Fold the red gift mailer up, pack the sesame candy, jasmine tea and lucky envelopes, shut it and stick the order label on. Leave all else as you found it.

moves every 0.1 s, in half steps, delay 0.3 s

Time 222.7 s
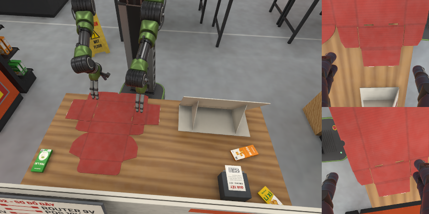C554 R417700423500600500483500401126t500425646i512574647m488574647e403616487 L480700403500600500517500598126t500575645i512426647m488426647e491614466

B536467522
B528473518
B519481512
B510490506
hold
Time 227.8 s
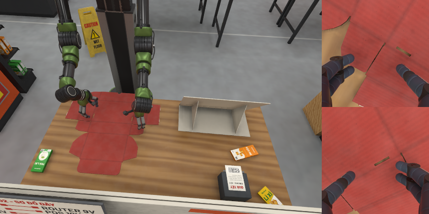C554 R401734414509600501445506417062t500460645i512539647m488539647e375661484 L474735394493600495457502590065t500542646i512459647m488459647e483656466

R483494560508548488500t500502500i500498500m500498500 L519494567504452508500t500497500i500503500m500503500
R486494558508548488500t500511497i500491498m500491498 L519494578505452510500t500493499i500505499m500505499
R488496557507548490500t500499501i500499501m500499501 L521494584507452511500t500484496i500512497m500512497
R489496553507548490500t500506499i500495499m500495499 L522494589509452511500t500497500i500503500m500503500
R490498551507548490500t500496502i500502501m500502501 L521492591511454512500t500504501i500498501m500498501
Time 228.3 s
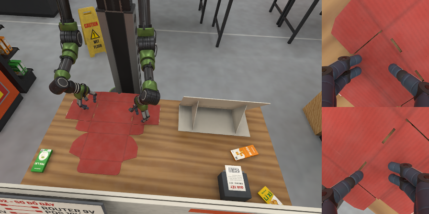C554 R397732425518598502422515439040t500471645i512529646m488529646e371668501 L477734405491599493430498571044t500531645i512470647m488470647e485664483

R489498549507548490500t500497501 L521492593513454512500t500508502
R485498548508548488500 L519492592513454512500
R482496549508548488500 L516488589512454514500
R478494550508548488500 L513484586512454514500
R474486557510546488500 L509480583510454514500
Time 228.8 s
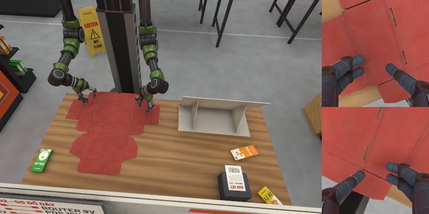C554 R395731434524597500409523466037t500473645i512527646m488527646e370670514 L481733421485599495412489547037t500527645i512473646m488473646e485669499

R471480558511544487500 L505476575511456512500
R477482545509530490500 L502482553508468509500
L499488529
R496496511503506499500
hold
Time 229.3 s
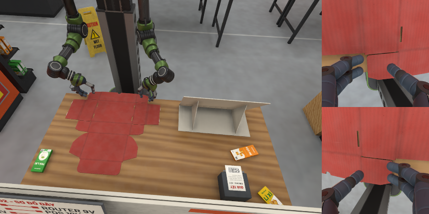C554 R390729445533594497406533502039t500471646i512528647m488528647e372671532 L483730439477597497404477513040t500529645i512472647m488472647e480671519

R499500502
hold
hold
L501498504
R499498504 L501498504
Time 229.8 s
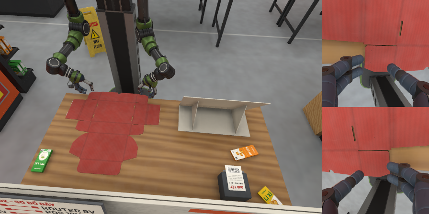C554 R389728447534594498406534507039t500471646i512528647m488528647e372671534 L483729441475597497403476508040t500529645i512472647m488472647e479671520

R499498504 L501498504
hold
hold
hold
R499524504 L499522504504500508500
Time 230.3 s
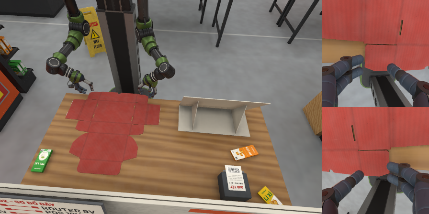C554 R389728448534594498406534507039t500471646i512528647m488528647e372671534 L483729441475597497403476508040t500529645i512472647m488472647e479671520

R497546503 L498544506508500513500
R497556503 L499554504512500516500
R499548502 L497546501510500516500
R506530502 L493528502
R512516502 L488514505
R516504501 L484504505
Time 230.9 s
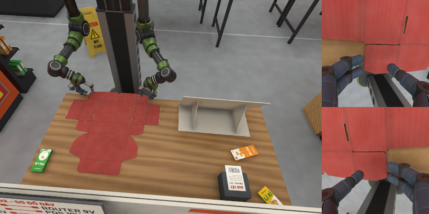C554 R389735448534594498406534507039t500471646i512528647m488528647e372671533 L483735442469595501405469507040t500529645i512472647m488472647e480671518

R518502502 L482500505
R514496502 L484494503
R508490502 L487488502
R492488506 L477486505i500502500m500502500
R474486509 L463486509m500503500
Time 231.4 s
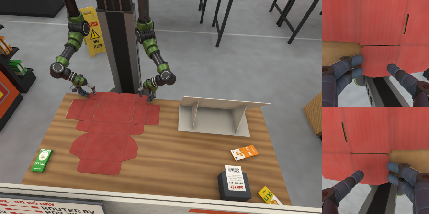C554 R391737448533594497406533506041t500471646i512529647m488529647e372671533 L480737442466594502406466506041t500529645i512470647m488470647e481671516

R460486513 L451486514i500504500
R453488515i500497499m500496499 L445488516m500505499
R451490516i500496499 L444488518i500506499
R451490514i500495499m500495499 L442490517m500506499
R453490515i500494499m500494499 L443490515i500507499m500507499
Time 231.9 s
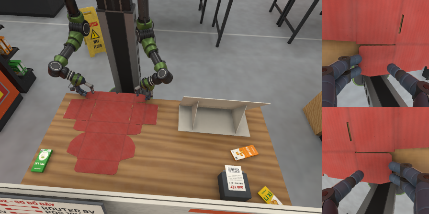C554 R387735449534594497406534507043t500471646i512531647m488531647e372671533 L475735443467594502406466506043t500529645i512469647m488469647e480671519

R458488514 L445488514m500507499
R475478511i500493499m500493499 L452478512i500508498m500508498
R496466507501498498500 L461466511i500509498m500509498
R518456504500498494500i500492499m500492499 L463456509500500506500
R533452502499498489500i500491499m500491499 L462452507501500511500i500510498m500510498
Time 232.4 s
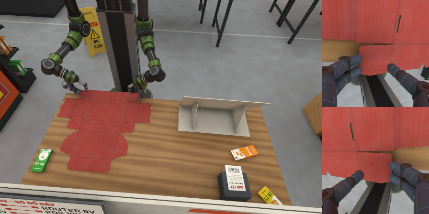C554 R378733451533594497406534507043t500471646i512531647m488531647e373671533 L465733445467594502406467506043t500529645i512469647m488469647e478671524

R546454500499500483500i500490498m500490498 L454454506502500520500i500511497m500511498
R554458501498500479500i500489498m500489498 L445458508503500524500i500513497m500513498
R563466499500500473500i500488498m500487498 L436464509502500528500i500514498m500514498
R570476497499500470500i500488498m500488498 L430476509504500528500
R576490497 L426490508503502524500
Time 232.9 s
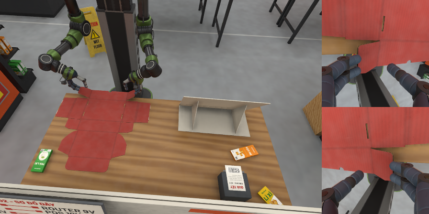C554 R381723451537593497407537506044t500471646i512532647m488532647e374670534 L459723446463593502407463506043t500529645i512468646m488468646e478670528

R577500495i500500501m500500501 L424498507i500499502m500499502
R575516496i500505503m500504503 L428514509i500495503m500495503
R570534499i500507503m500507503 L432532510i500493503m500492503
R559550500i500509503m500509503 L441548508i500491502m500491502
R548558501i500512504m500512504 L449558507i500488503m500488503
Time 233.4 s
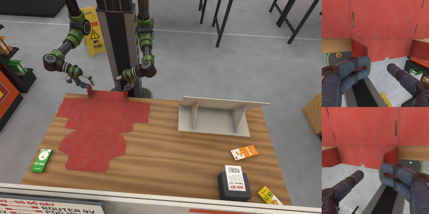C554 R394719450548587496413548506029t500471646i512517644m488517644e373670536 L445719447451587504413451506029t500529645i512483644m488483644e479670529

R536556499i500508502m500509502 L461556502i500492501m500494500
R527552500i500506500 L474552502i500494501m500497500
R516544501m500502500 L484544503i500496500
R510534501i500501499m500501499 L492534504
R506522502i500499500 L497522503
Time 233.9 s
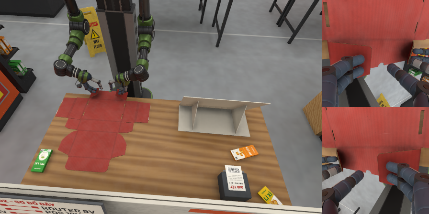C554 R405729449549587497413549506040t500471646i512528647m488528647e372670536 L434729448450587504414450506040t500529645i512472647m488472647e481670528

Rm500500499
R501504503i500499500
hold
Rm500500501 Li500498501
Ri500500501
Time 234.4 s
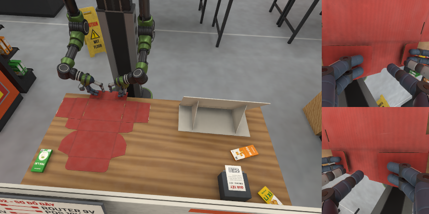C554 R406734449549587496413549506040t500471646i512528646m488528646e371670535 L433734448450587504414450506040t500529645i512471646m488472647e481670527

R497488501m500501501 L501488503
R491462503 L510460501
R485434501 L515434500
R482418503 L518418502i500499501
R486412504 L516412503i500501500
R488412505 L512412502
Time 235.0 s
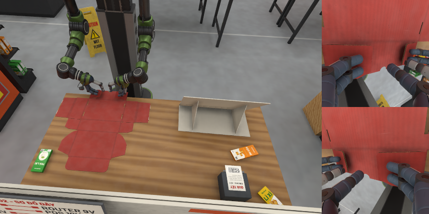C554 R405729449549587496413550506039t500471646i512528647m488528647e372670536 L434729448450587504414450506041t500529645i512470647m488472647e481670529

R483426482 L513426479499500497500i500502499
R470452444501498503500 L521452440499500496500
R453482410500498506500 L533482403498500493500
R441506389501498509500 L544508382499500491500
R433522386501500511500 L550524377499500489500
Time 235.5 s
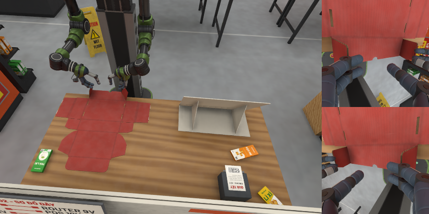C554 R402714447549587496413549506040t500471646i512528647m488528647e372670535 L437714445451587503413451506040t500529645i512471647m488472647e481670528

R428532389499500510500 L553532380499500489500
R427536395499500510500 L555536385497500489500
R425538399498500512500 L557538388497500489500
R426538397498500512500 L557538386497500489500
R425538394498500512500 L558536384497500489500
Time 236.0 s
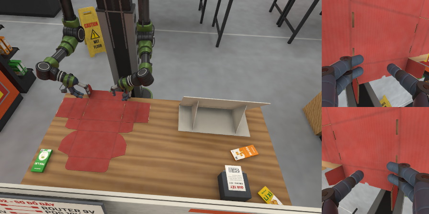C554 R389718425544590497410544505040t500471646i512528647m488528647e367670512 L447718421456590503410456506040t500529645i512472647m488472647e481670505

R425534392498502512500 L560534383497500489500
R423532393498502512500 L560530383497498489500
R435524414498502512500 L551524405497498489500
R458514447 L533512441
R479504479 L516504476
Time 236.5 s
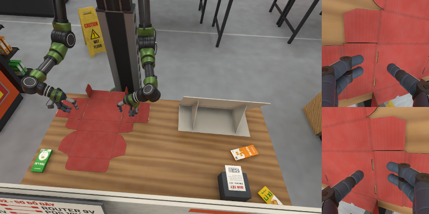C554 R374726403537593497407538506040t500471646i512528647m488528647e360663488 L459726398463593502407463507040t500529645i512472647m488472647e485663480

hold
hold
L501498503498500499500
hold
L500500500
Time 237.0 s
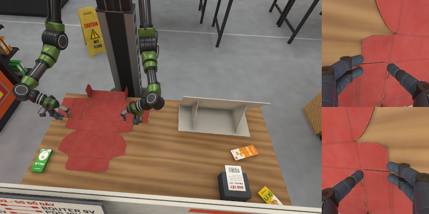C554 R368728396534594496406534506040t500471646i512528647m488528647e357658480 L463727390466594501406466507040t500529645i512472647m488472647e487659472

hold
R502498501 L500500500
hold
R502498501
hold
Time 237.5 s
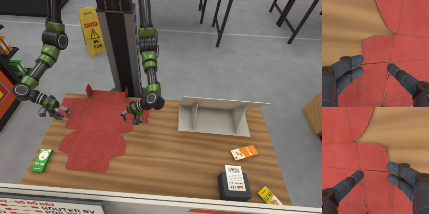C554 R369728396534594496406534506040t500471646i512528647m488528647e357658480 L463728390466594501406466507040t500529645i512472647m488472647e487659472

hold
R503524499 L498524499
R503548499500498500500 L498548499
R503558499 L498558499
R503550499 L498550499
R508530501 L493530502
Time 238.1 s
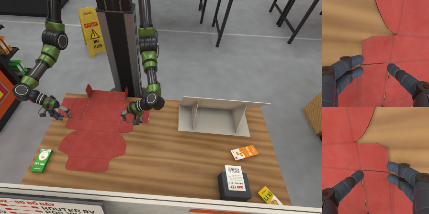C554 R369728396534594496406534506040t500471646i512528647m488528647e357658479 L463728390466594501406466507040t500529645i512472647m488472647e487659471

R512514502 L488514505
R518504504 L484502505
R520502504i500501500 L481502507
R516496503 L486494504
R511488504 L489488503
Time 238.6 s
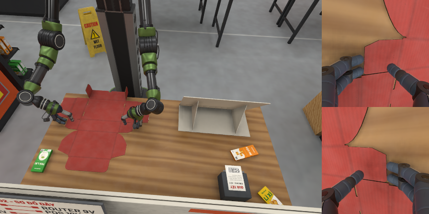C554 R370737395534594496406534505039t500471646i512527647m488527646e356654474 L462737389466594501406466507039t500529645i512472646m488473646e487656466

R511480504 L491478503
R512470502m500498500 L489468503i500502500
R516460503i500497499m500497499 L486458506i500504500m500504500
R520454502i500495499m500495499 L481454507m500505499
R528450503500500494500i500493498m500493499 L472450508500500506500i500506499m500506499
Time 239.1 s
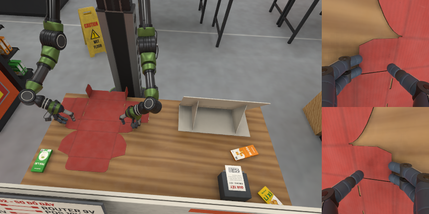C554 R372735395533594496406534505043t500471646i512531647m488531647e357656476 L460735389467594501406467507043t500529645i512469647m488469647e486657469

R535448501499500489500 L465450506501500511500i500508498m500508498
R546450500499500483500i500490498m500490499 L454452506501500517500i500509498m500509498
R554456501498500479500i500489498m500488498 L445456508503500522500i500511498m500511498
R565464500498498474500i500487498m500487498 L436464509502502526500i500512498m500513498
R572474498498498472500i500487498m500486498 L428474509504502528500i500513498m500513498
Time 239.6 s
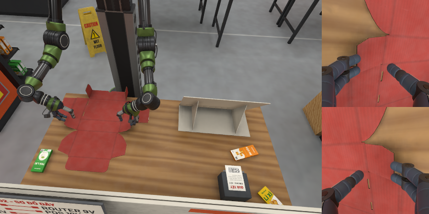C554 R375727395534594496406535505046t500471646i512534647m488534647e359658479 L457727390465594500406466507046t500529645i512466647m488466647e485659472

R578492498499498477500i500491499m500490500 L424490509503502524500m500510500
R578504500i500498501m500498502 L424502509i500502501m500502502
R576518499i500504502m500503503 L425518510i500496502m500497503
R569532501i500507503m500508504 L432532510i500493503m500493503
R560548502i500510503m500510504 L441548508i500491503m500491503
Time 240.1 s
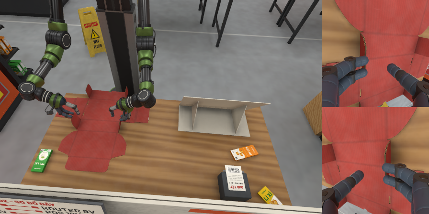C554 R388719394548588495412548504029t500471646i512517644m488517643e362659480 L444719390452588502413452507029t500529645i512482644m488482643e482660473

R549558503i500512503m500513504 L451558508i500489503m500488503
R538556499i500506501m500509501 L463554505m500491502
R527550500m500507500 L473550506m500493501
R516542501m500505500 L484542505
R510532503 L491532503
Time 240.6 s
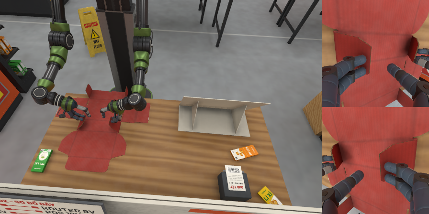C554 R399725393549587495413550504037t500471646i512525647m488525647e365659479 L433725391450587502414450506037t500529645i512475647m488476647e479659471

R503520503m500502500 L497520503
R501510503 L499510504
Rm500502500 Lm500498500
hold
hold
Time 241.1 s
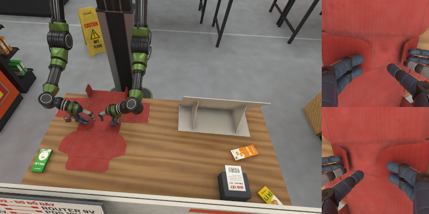C554 R403733393550587495413550504040t500471646i512528647m488529647e366656474 L429733392450586502414450506040t500529645i512472647m488471647e477657467

Ri500501500 Lm500498501
R499488504 L501488503
R492462504 L510462501
R486436504m500503501 L515436500
R482416505m500501501 L518416502
R484410505 L515410505
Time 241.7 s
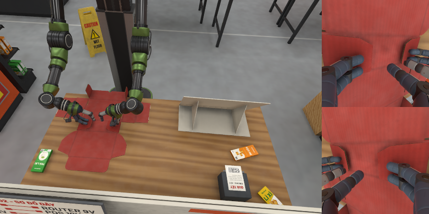C554 R403732393549587495413550504040t500471646i512528647m488529646e366656475 L429732391450587502414450506040t500529645i512472647m488471647e477657468

R488410505m500498500 L511410504m500501500
R475424513 L527424509500500500500m500502499
R445446527501498503500m500498499 L558448521499500496500
R418476545502498507500 L589476537500502494500
R403504561503500509500m500499500 L604502550501502490500
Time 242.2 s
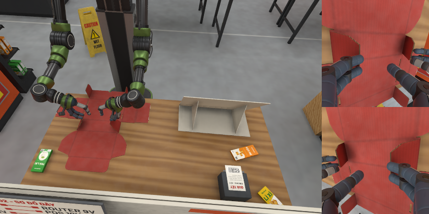C554 R399716394549587495413550504040t500471646i512528647m488530647e366660482 L433716392450587502414450507041t500529645i512472647m488471647e479661475

R401524567503500511500 L606524555502502488500
R400538569503502511500 L606538557502500488500
R401544567503500511500 L605544552502500488500
R400544565503500511500 L608544549502500488500
R400540565503500511500 L611540548499500489500
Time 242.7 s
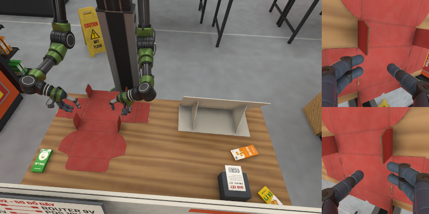C554 R381716404544590496411545505040t500471646i512528647m488528647e362664491 L452716400456590502411456507040t500529645i512472647m488472646e484665484

R399534566501500511500 L613536548499500489500
R398532568501500511500 L612534550499498489500
R398532568503500511500 L612534550502498488500
R415528557503500509500 L594528542501500490500
R446520537 L558518529
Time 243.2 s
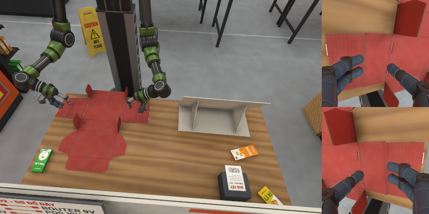C554 R361724417538592496408538505040t500471646i512528647m488528647e358666498 L474724410462592502408462506040t500529645i512472647m488472646e488667490

L527508515
L509502505
hold
hold
R501498503
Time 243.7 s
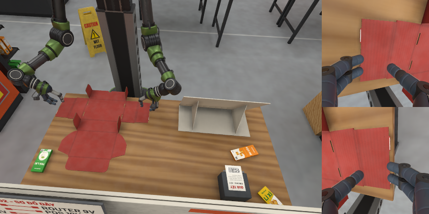C554 R350728424535594498406535506040t500471646i512528647m488528647e356666500 L486728415466594502406465506040t500529645i512472647m488472646e490667493

hold
L499498502
R501498504
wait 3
R502526501 L499524502
R504550501 L499548502
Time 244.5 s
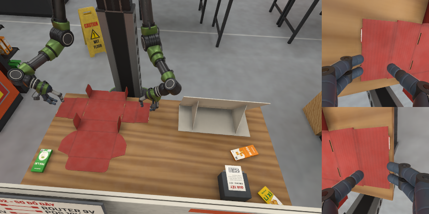C554 R350728424534594498406534506040t500471646i512528647m488528647e356667501 L486728415466594502406466506040t500529645i512472647m488472646e490667492

R504560501 L499558504
R503550503 L497550503
R506530502 L493530502
R512514502 L489514503
R516504501 L484504503
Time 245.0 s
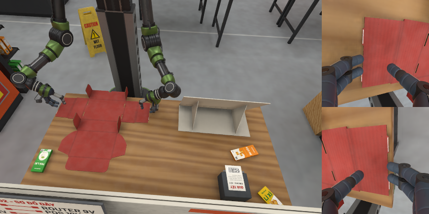C554 R350736424535594498406535506040t500471646i512528647m488528647e355666499 L485735415466594502406466506040t500529645i512472647m488472646e491667491

R520502502 L482502503
R516496501501500498500 L487494502501500503500
R512488502499500496500 L489488503501500504500i500501500
R510478501499500491500 L491478503501500509500m500502500
R510470503499500489500i500496500m500497500 L491468503501500511500i500504499m500504500
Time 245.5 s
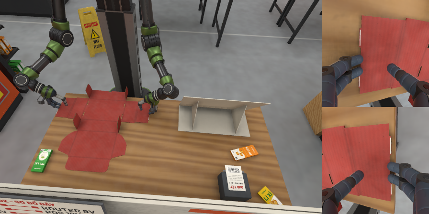C554 R352737424534594497406534506041t500471646i512529647m488529647e356666499 L483737415466594502406466506041t500529645i512470647m488470646e490667491

R514460502500500487500m500494499 L488458505501500511500i500506499m500506500
R520454504499500489500i500492499 L484454505501500511500i500508498m500508499
R528450503499500489500i500490498m500491498 L473452506501500511500i500509498m500509499
R537450501499500489500i500489498m500489498 L464452507501500511500i500511498m500511498
R548454501500498487500i500487498m500487498 L453454508501500511500i500512498m500513498
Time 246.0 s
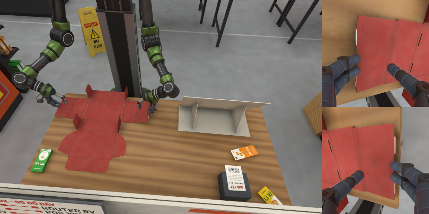C554 R354731424538592497408538506046t500471646i512535648m488535648e357667500 L482731415462592502408462506046t500529645i512466647m488466648e490667492

R559460500500498485500i500485497m500485497 L443458509502500513500i500514498m500515498
R570468499500498485500i500483497m500483497 L432468510501502515500i500515498m500516498
R578480498500500485500i500483497m500483497 L424480509501502515500i500515498m500516498
R583494497i500489499m500489499 L419494510
R576502499501500492500i500497501m500497501 L425502510
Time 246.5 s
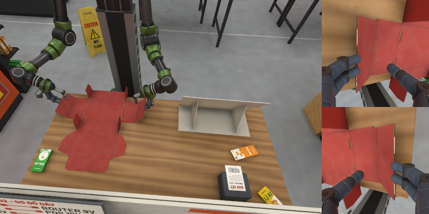C554 R360721423542591497409542506044t500471646i512532646m488532646e358667502 L476721416459591502409459506043t500529645i512469646m488469646e488668494

R548514501i500503502m500503502 L451514508i500497501m500497502
R516528503i500506503m500506503 L484528505i500494502m500495502
R484552505499500502500i500508503m500508503 L516552503501498498500i500492502m500493502
R467574506500500506500i500512504m500512504 L535572501500498494500i500489503m500489503
R462588507501500511500i500519506m500519506 L540588500501498490500i500482505m500482505
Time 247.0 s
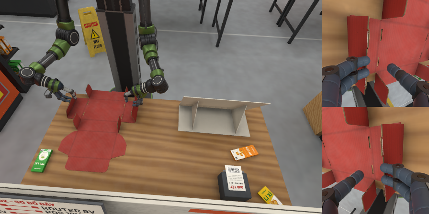C554 R373720422546589497412546505027t500471646i512515643m488515643e362668505 L463720417454589503412454506027t500529645i512484643m488485644e485669498

R470580503501500511500i500516503m500516503 L530580497499500489500i500489502m500486503
R482552505i500509501m500510501 L519552500i500497501m500491502
R494528506i500505500 L507528504m500496501
R505506504i500498499m500498499 L496506505i500501500m500502499
R512494502i500496499m500496499 L488494505m500504499
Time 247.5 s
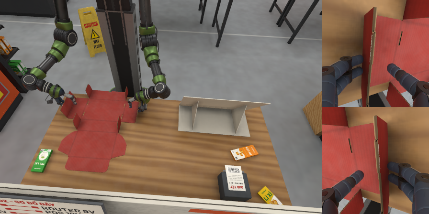C554 R367735423542591498409542506043t500471646i512531648m488531648e360668502 L469735416458591503409458506042t500529645i512471647m488469648e487668494

R515488500m500496499 L484486503
R515480499i500497500m500497500 L485482501
R515474500i500497500m500496500 L484474503
R518470502500500500500i500496499 L484470503i500503499m500503499
R518466502i500495499m500495499 L482464505
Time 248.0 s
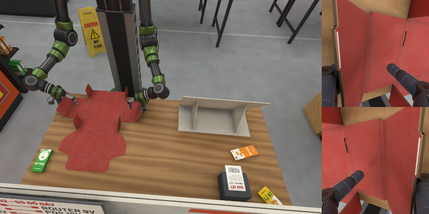C554 R369734423541591497409541506042t500471646i512531647m488531647e361668503 L467734417459591503409459506042t500529645i512470647m488470647e486668495

R520462502500500500500 L480462504500500500500i500504499m500504499
R523460501501500503500i500494499m500494499 L477460505501500496500i500505499m500505499
R529458501500500506500 L472460504500500494500
R536456499502500513500i500494499m500494499 L465456506498500487500i500506499m500506499
R540456500501500517500i500494499m500494499 L461456504497500482500
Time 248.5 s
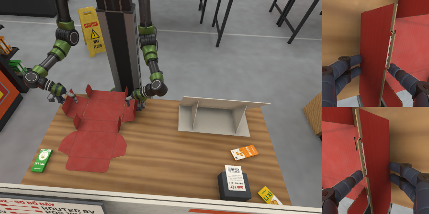C554 R372728423540592497408540506042t500471646i512530647m488530647e363668505 L464728417460592503408460506042t500529645i512470647m488469647e485669498

R534466500501500515500 L467466504m500506500
R521480500499500508500 L480480504i500505500
hold
hold
Ri500498500m500498500 Li500502500m500502499
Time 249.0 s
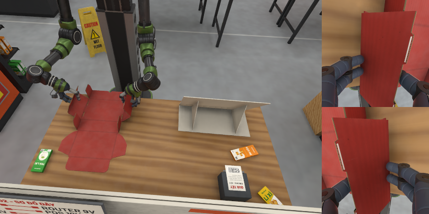C554 R377721422531595498405531506038t500471646i512526646m488526646e366669508 L458721417469595502405469506038t500529645i512473646m488473647e482670501

Ri500499500m500499500 L499500502500500500500i500501500
Lm500501499
R484502503501500498500t500505500i500500501m500499500 L515502500501500503500t500492500m500501500
R456504505500500494500m500501500 L542502499500500506500t500498500i500502500m500502500
R431496507501500492500t500505500 L570496497t500496499i500504499m500504500
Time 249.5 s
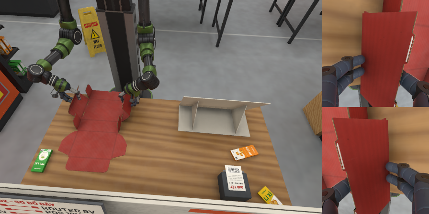C554 R378720422531595498405531506038t500471646i512526646m488526646e366669508 L458720417469595502405469506038t500529645i512474646m488474646e482670501

R418482507t500505500i500500499 L583484495500500506500t500497499i500506499m500506499
R424460507499500502500t500503500i500498499 L575460495501500498500t500496499
R444434505501500511500t500506498i500493498m500494499 L556436497499500489500t500496499i500505499m500504499
R486432504498500514500t500514495i500486497m500487497 L518428483493502489500t500495499i500505499m500504499
R541446503491498510500t500501500i500496500m500496500 L475438452484502499500t500498501i500502501m500502501
